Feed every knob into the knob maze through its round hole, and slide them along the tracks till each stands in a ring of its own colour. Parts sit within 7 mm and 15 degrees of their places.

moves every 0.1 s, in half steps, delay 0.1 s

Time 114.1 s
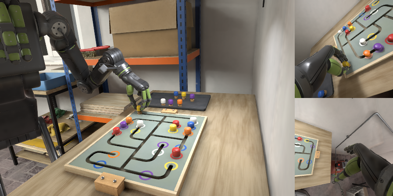C518 R441505341501600500565500424096t515488623i521606624m504606625r487607622l472604602e358475325 L483572441499600500408499539015t515470624i523440625m506440625r490457556l478458551e416557502

L499514498
L509506495
L523500490
L539496482
L553496476
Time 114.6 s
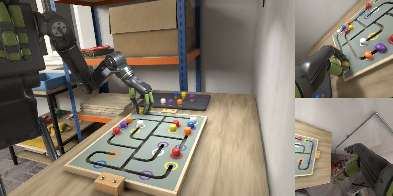C518 R441505342501600500565500424096t515488623i521606624m504606625r487607622l472604602e358475325 L488575439499600500408499539015t515470624i523440625m506440625r490457556l478458551e419557499

L560496473
L562498472
L560496473
L557496476
L544496481
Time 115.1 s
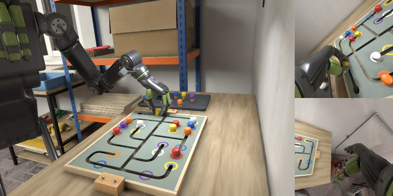C518 R441505341501600500565500424096t515488623i521606624m504606625r487607622l472604602e358475325 L503575432499600501408499540015t515470624i523440625m506440625r490457556l478458551e431557493

L526496485
L504496479
L486496465
L473498450t499491498i500503499
L470498439
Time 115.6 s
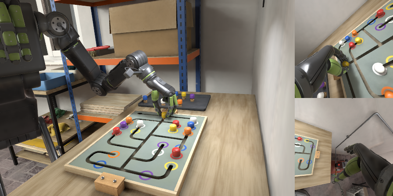C518 R441505342501600500565500424096t515488623i521606624m504606625r487607622l472604602e358475325 L506575424499600500408499540015t514470624i523440625m506440625r490457556l478458551e437557485

L469498435
L469496435
L469496435
L469496435
L469498435
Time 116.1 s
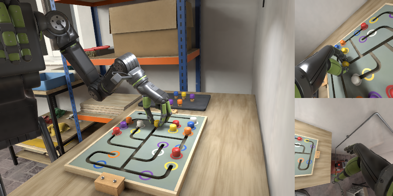C518 R441505341501600500565500424096t515488623i521606624m504606625r487607622l472604602e358475325 L498574406500600501408499540015t514470624i524441625m506439625r490457556l478458551e437559472

L469498438
L469498438
L472496438
L475498446
L479498460
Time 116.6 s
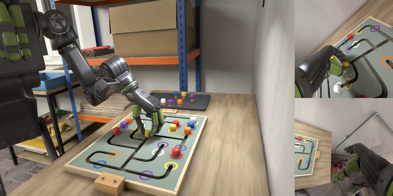C518 R441505341501600500565500424096t515488623i521606624m504606625r487607622l472604602e358475325 L491574389500600500408499540015t514470624i524441625m506439625r490457556l478458551e436560459

L478498484
L471496505
L456496519e483508524
L446498525
L453498531
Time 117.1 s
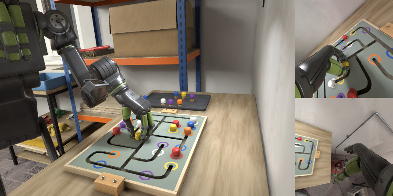C518 R441505341501600500565500424096t515488623i521606624m504606625r487607622l472604602e358475325 L484574389500600500408500540015t514470624i524441625m506439625r490457556l478458551e433561460

L469498535
L492498542
L509498547t501491498
L515498542
L512498531
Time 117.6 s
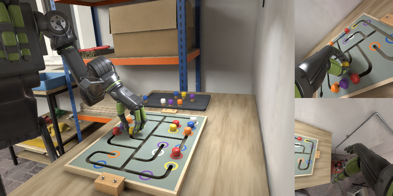C518 R441505341501600500565500424096t515488623i521606624m504606625r487607622l472604602e358475325 L480574401500600500408500540015t514470624i524440625m506439625r490457556l478458551e429562471

L505498516
hold
hold
Lt501493498m500504499
L498492501t500498500i500501500m500501500
L498476501t500501500i500499500m500499500
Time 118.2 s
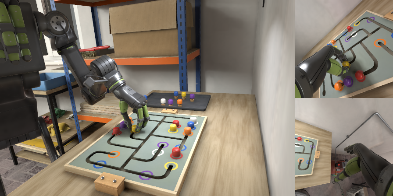C518 R441505341501600500565500424096t515488623i521606624m504606625r487607622l472604602e358475325 L481574403499600500408499540015t514470625i524440625m506439626r490457556l478458551e429562473

L499458508t500503500i500497500m500497500
L501458540t500505500i500494500m500495500
L502470574t500510500i500487500m500488500r500500503l501502502
L504484596r500501504l501503503
L507492603t501505500r500502507l500502505
